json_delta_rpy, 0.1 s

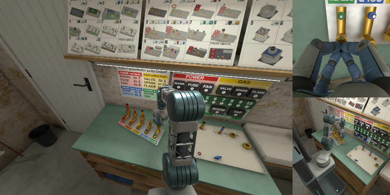R 534 178 111, 0 0 -100, 91 42 0, 7, tips 0 -13 158, 13 0 158, 0 13 158, -13 0 158. Base. Camera 25 180 734, 78 15 -61, 19 -98 0

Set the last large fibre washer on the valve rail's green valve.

{"arm": {"grip": 0.00, "thumb": {"thumb_x": 0.0, "thumb_y": -11.0, "thumb_z": 4.0}, "index": {"index_x": 13.0, "index_y": 0.0, "index_z": 6.0}, "middle": {"middle_x": 0.0, "middle_y": 14.0, "middle_z": 6.0}, "ring": {"ring_x": -13.0, "ring_y": 0.0, "ring_z": 6.0}}}
